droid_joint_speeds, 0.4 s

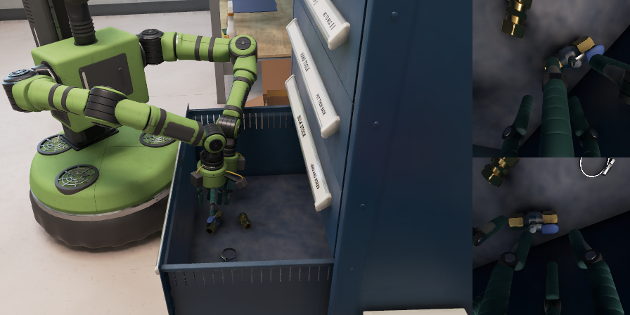R joints 97 -11 -129 61 -60 65 7, 490 52 111, -6 -8 -100, 81 -59 0, 49. L joints 89 42 -120 104 87 -45 86, 453 122 78, 6 -29 -96, 41 -87 29, 55. Torso joints 99. Camera 1231 -544 929, -59 57 -57, 71 70 -4

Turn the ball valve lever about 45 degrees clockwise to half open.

[-0.06, -0.02, -0.01, -0.04, -0.04, -0.02, -0.01, 0.52, -0.06, -0.02, -0.01, -0.04, -0.05, 0.05, 0.02, 0.46, -0.001]
